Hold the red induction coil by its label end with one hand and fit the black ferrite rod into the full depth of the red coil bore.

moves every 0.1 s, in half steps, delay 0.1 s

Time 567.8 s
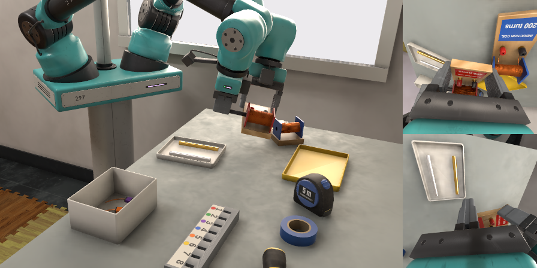C524 R514586482485595526514476596000 L538593501481594471598518492070

hold
R499484497
R497468493498500499540 L499498502
R486456489497500498540 L494498510498504506500
R472452485493500496540 L487496520498510511500
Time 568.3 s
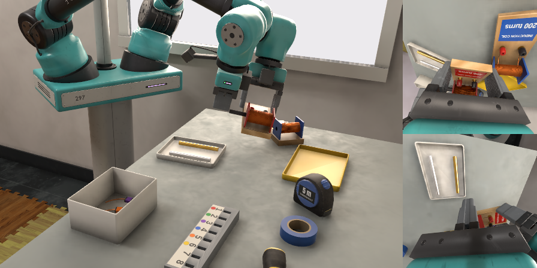C524 R514583481486596526514476596000 L538593501481594471598518492070

R454450483486500491540 L478496531495518511500
R437454484480498490540 L472494541492526509500
R429460486480498490540 L466498550490538505500
R429468489483498489540 L463504555488546500500
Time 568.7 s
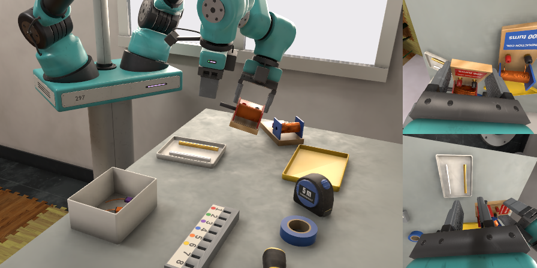C524 R504572478491598516513485598035 L533593507470591472595524479070

R437476491486500491540 L461516554486546496500
R450480492490500496540 L464528550483542494500
R473490495 L472542537481530488500
R491496499498500499500 L482546524482518484500
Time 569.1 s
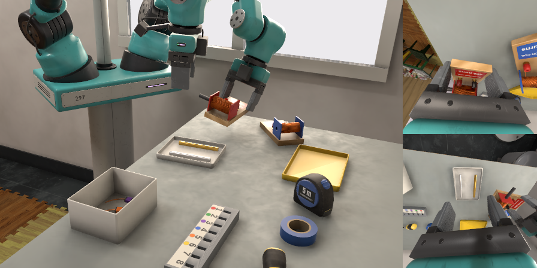C524 R491567475497600506511494599071 L525597519464589474582518446070

L490548512486510484500
L497542505489504488500
L499530502493500493500
L499518502
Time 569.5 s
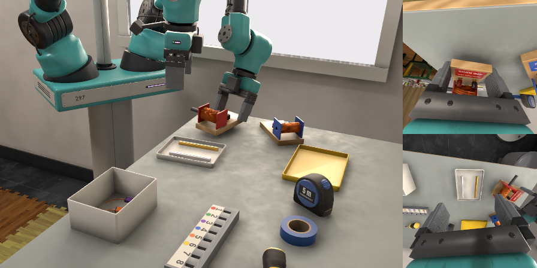C524 R489566475497600505511495599093 L522607522472590468578502438070

L500508500
hold
hold
hold
